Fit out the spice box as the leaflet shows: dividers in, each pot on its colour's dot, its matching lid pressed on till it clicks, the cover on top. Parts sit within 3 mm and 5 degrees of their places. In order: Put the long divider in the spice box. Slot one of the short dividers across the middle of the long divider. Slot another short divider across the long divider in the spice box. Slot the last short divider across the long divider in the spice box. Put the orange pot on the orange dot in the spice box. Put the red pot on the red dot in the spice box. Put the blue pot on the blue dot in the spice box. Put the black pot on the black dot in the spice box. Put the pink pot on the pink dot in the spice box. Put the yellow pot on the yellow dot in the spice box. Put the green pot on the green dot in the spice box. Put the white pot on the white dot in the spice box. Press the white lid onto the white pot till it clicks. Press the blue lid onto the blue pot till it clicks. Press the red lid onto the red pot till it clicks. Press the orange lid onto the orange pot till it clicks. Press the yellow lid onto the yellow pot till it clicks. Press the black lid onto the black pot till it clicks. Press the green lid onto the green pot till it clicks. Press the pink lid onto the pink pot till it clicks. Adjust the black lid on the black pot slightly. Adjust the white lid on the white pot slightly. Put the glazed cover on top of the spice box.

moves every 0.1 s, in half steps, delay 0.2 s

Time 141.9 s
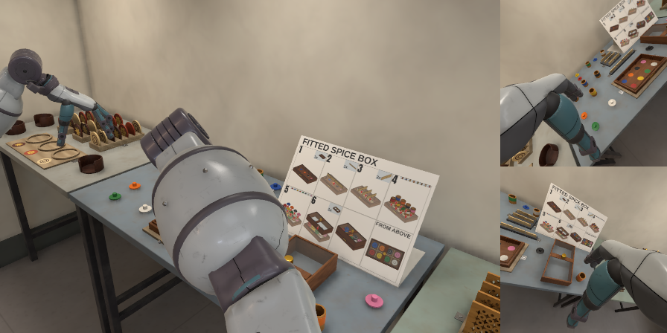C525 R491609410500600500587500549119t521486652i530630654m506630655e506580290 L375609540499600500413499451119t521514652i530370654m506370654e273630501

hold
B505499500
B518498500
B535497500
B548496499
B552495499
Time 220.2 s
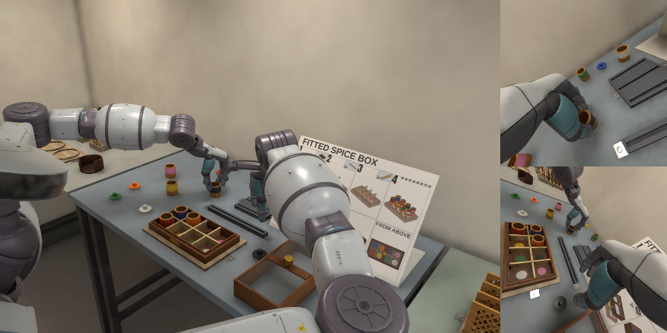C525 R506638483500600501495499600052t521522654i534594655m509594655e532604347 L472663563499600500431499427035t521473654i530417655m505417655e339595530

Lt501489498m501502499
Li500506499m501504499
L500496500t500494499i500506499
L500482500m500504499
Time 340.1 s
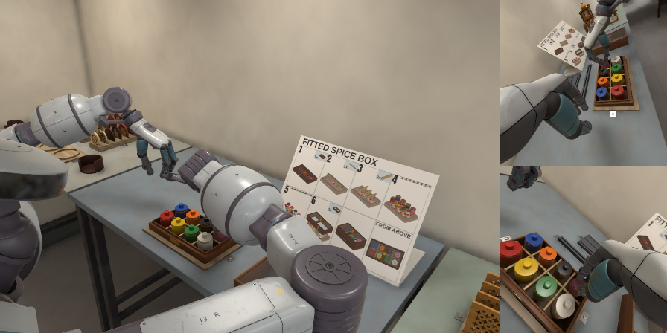C525 R477656491499600500546500589005t521543653i534567654m509571654e526607367 L426640542499600500403499523025t521465653i530420655m506420655e301617516

Rt500495500i500506500m500505500
Rt500492500i501514500m500510500
Ri500514500
Rt500497500i500508500m500505500
Ri500501500
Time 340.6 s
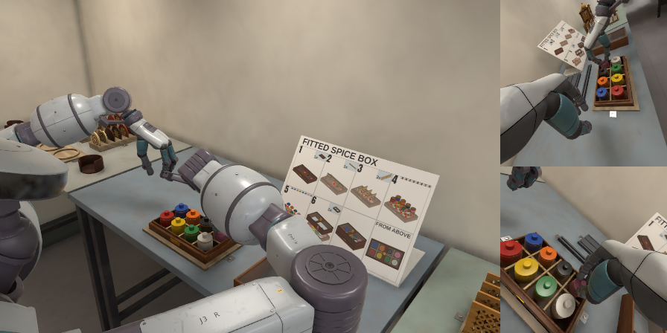C525 R477656491499600500546501589020t521537653i534576654m509578654e526607367 L426640542499600500403499523025t521465653i530420655m506420655e301617516

R500490500
R500474500
R492456509
R478446521e484460529
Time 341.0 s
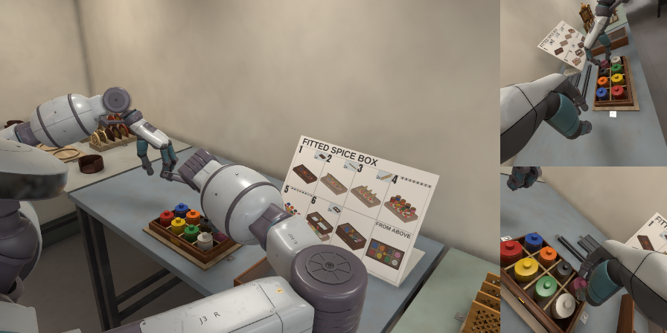C525 R477654491499600500546500589025t521536653i534580654m509581654e526606368 L426640542499600500403499523025t521465653i530420655m506420655e301617516

R463456540
R451482554
R454512549
R473528530502500499500
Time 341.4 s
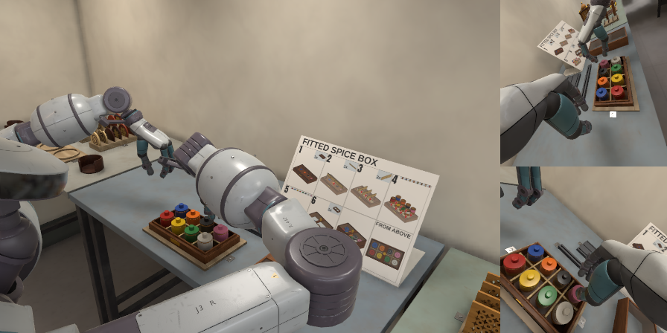C525 R472645496499600500546501589025t521536653i534580654m509581654e521600376 L426640541499600500403499523025t521465653i530420655m506420655e301617516

R490526510
hold
hold
hold
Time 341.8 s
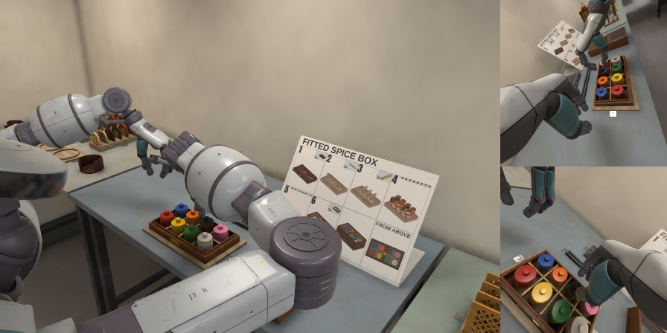C525 R467650501500600500546500589025t521536653i534580654m509581654e519603381 L426640542499600500403499523025t521465653i530420655m506420655e301617516

R500502503i500501500
R501514502t500503500i500498500m500497500
R500526500t500504500i500497500m500496500e502508499
R499532498t500504500m500496500
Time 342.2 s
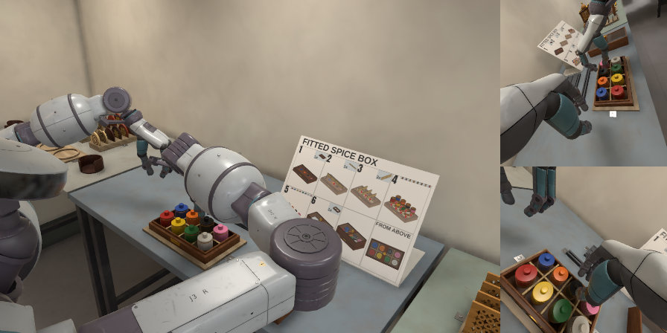C525 R467650502500600500546500589025t521536653i534581654m509581654e519603381 L426640542499600500403499523025t521465653i530420655m506420655e301617516

R500526500t500504500i500496500m500496500
R500516500t500503500m500496500
Rt500503500i500496500m500496500
Rt500501500i500499500m500496500
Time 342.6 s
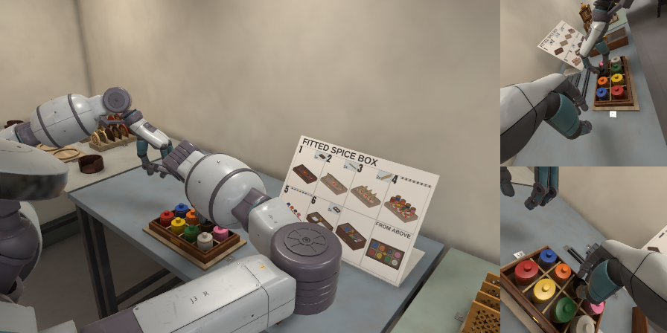C525 R467655501500600500546500589015t522541653i534576654m509576654e519606381 L426640542499600500403499523025t521465653i530420655m506420655e301617516

Rt500499500i500501500m500496500
Rt500498500m500496500
Rm500496500
Rm500495500
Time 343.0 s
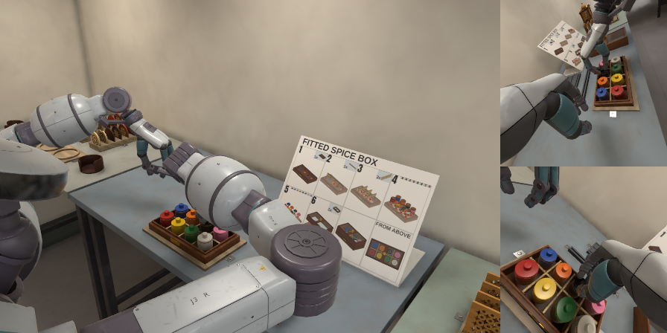C525 R467656501500600500546500589012t522541653i534576654m509571654e519606381 L426640542499600500403499523025t521465653i530420655m506420655e301617516

Rm500495500
Rt500504499i499499500m500500499
Rt500508498i499497499m500500498
hold
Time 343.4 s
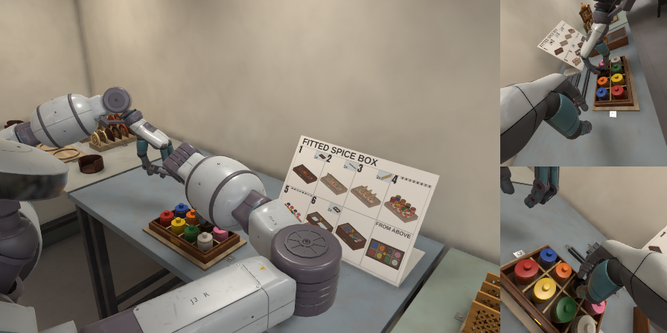C525 R467655501500600500546500589012t522539653i534576654m509566655e519606381 L426640542499600500403499523025t521465653i530420655m506420655e301617516

Rm500497499
R500500500500502500500
hold
Ri500499500m500496498
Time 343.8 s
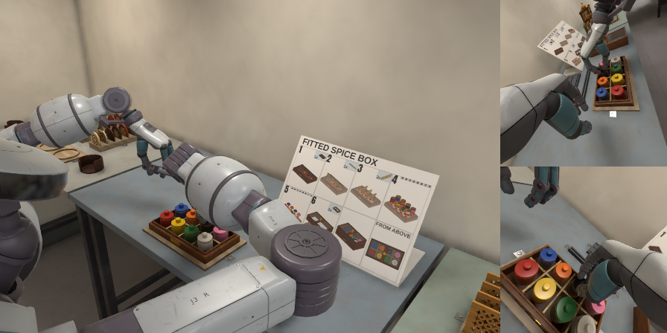C525 R467656501500600500546500589008t522543652i533574653m509569654e519606381 L426640542499600500403499523025t521465653i530420655m506420655e301617516

hold
Rt500505499
Rt500506499i500499500m499496498
R500500497m499495498
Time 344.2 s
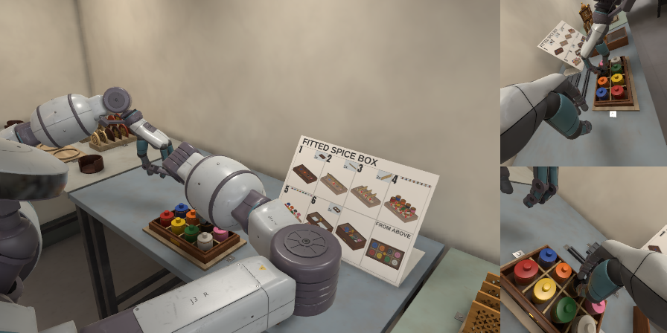C525 R467656501500600500547500588007t522543653i533573653m509568654e519606381 L426640542499600500403499523025t521465653i530420655m506420655e301617516

R502500493t499506498i500499500
R504500492t500506498i500498499
R502500493t499507498i499497499
Ri499496499
